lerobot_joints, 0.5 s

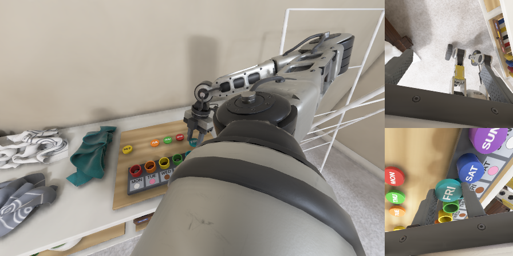R joints 70 118 -95 131 -84 60 -64, 210 -400 89, 8 24 -97, -95 32 0, 40. L joints -25 126 40 115 124 -85 44, 361 269 305, 0 0 -100, 0 -100 0, 110. Torso joints 413. Base. Head -66 43. Camera 74 -76 491, 30 -67 -68, -91 -41 0
{"right_j1.pos": 70.4, "right_j2.pos": 118.4, "right_j3.pos": -95.1, "right_j4.pos": 131.0, "right_j5.pos": -83.7, "right_j6.pos": 60.1, "right_j7.pos": -63.7, "right_grip.pos": 36, "left_j1.pos": -24.5, "left_j2.pos": 126.2, "left_j3.pos": 39.8, "left_j4.pos": 115.1, "left_j5.pos": 123.5, "left_j6.pos": -84.8, "left_j7.pos": 43.5, "left_grip.pos": 100, "t1.pos": 412.6, "forward.pos": 0.0, "left.pos": 0.0, "turn_left.pos": 0.0, "pan.pos": -66.1, "tilt.pos": 43.0}

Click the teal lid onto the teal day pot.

{"right_j1.pos": 69.6, "right_j2.pos": 115.2, "right_j3.pos": -98.6, "right_j4.pos": 137.6, "right_j5.pos": -91.8, "right_j6.pos": 55.7, "right_j7.pos": -52.5, "right_grip.pos": 25, "left_j1.pos": -24.5, "left_j2.pos": 126.1, "left_j3.pos": 39.8, "left_j4.pos": 115.1, "left_j5.pos": 123.5, "left_j6.pos": -84.8, "left_j7.pos": 43.5, "left_grip.pos": 100, "t1.pos": 412.6, "forward.pos": -0.1, "left.pos": 0.0, "turn_left.pos": 0.0, "pan.pos": -65.9, "tilt.pos": 43.0}
